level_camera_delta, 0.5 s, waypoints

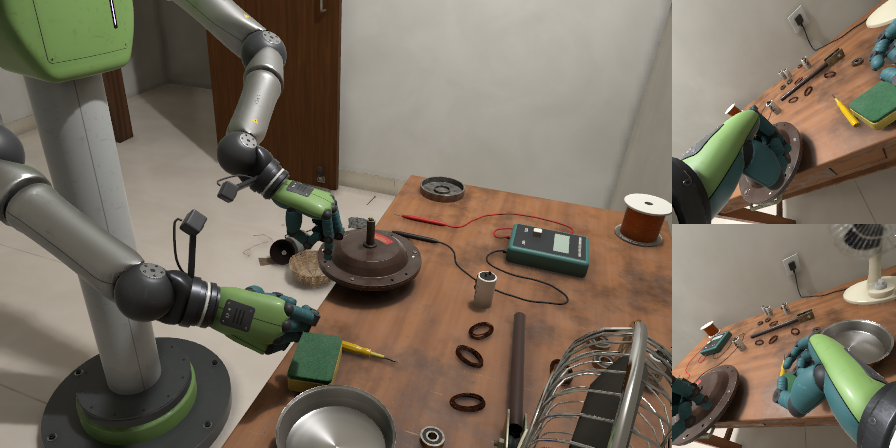R -42 497 618, 53 50 68, 80 -3 -60, 5, tips 18 33 107, 18 61 108, 6 44 74, -10 40 66, -22 39 59. L -13 508 781, 26 96 -8, -93 27 25, 0, tips 23 -46 82, 17 -53 126, 6 -43 77, -10 -40 67, -22 -38 61. Camera 1318, 1 50 87, 100 -1 0

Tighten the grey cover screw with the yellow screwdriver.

R500500500500500500501t500499500i500500500m500500500r500500500l500500500 L460510570493502472500t499501499i500505499m500499498r500500499l500500500
